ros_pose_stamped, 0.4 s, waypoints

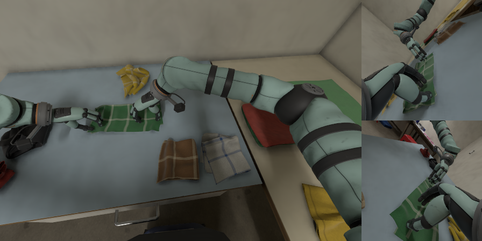R 528 74 155, 0 5 -100, -6 100 5, 46, tips 13 4 105, 17 62 105, 3 63 105. L 519 245 145, 11 -33 -94, -30 89 -34, 20, tips 13 -23 104, 18 -56 105, 4 -55 105. Base. Head -5 38. Camera 226 -7 566, 57 -7 -82, -8 -100 3
right_pose: {position: {x: 0.5284, y: 0.0737, z: 0.1546}, orientation: {x: -0.032, y: 0.999, z: 0.026, w: 0.001}}
right_gripper: {position: 0.0456}
right_thumb: {thumb_x: 0.0133, thumb_y: 0.0045, thumb_z: 0.1045}
right_index: {index_x: 0.0175, index_y: 0.0625, index_z: 0.1052}
right_middle: {middle_x: 0.0031, middle_y: 0.0630, middle_z: 0.1054}
left_pose: {position: {x: 0.5187, y: 0.2447, z: 0.1452}, orientation: {x: -0.157, y: 0.972, z: -0.172, w: 0.027}}
left_gripper: {position: 0.0200}
left_thumb: {thumb_x: 0.0130, thumb_y: -0.0229, thumb_z: 0.1040}
left_index: {index_x: 0.0177, index_y: -0.0556, index_z: 0.1049}
left_middle: {middle_x: 0.0038, middle_y: -0.0554, middle_z: 0.1054}
base: {forward: 0.0000, left: 0.0000, turn_left: 0.000}
head: {pan: -0.087, tilt: 0.664}

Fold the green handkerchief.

right_pose: {position: {x: 0.5252, y: 0.0812, z: 0.1835}, orientation: {x: -0.029, y: 0.999, z: 0.017, w: 0.000}}
right_gripper: {position: 0.0400}
right_thumb: {thumb_x: 0.0129, thumb_y: 0.0131, thumb_z: 0.1044}
right_index: {index_x: 0.0175, index_y: 0.0655, index_z: 0.1054}
right_middle: {middle_x: 0.0031, middle_y: 0.0657, middle_z: 0.1055}
left_pose: {position: {x: 0.5187, y: 0.2453, z: 0.1411}, orientation: {x: -0.156, y: 0.972, z: -0.173, w: 0.026}}
left_gripper: {position: 0.0296}
left_thumb: {thumb_x: 0.0119, thumb_y: -0.0132, thumb_z: 0.1052}
left_index: {index_x: 0.0177, index_y: -0.0562, index_z: 0.1051}
base: {forward: -0.0001, left: -0.0001, turn_left: 0.000}
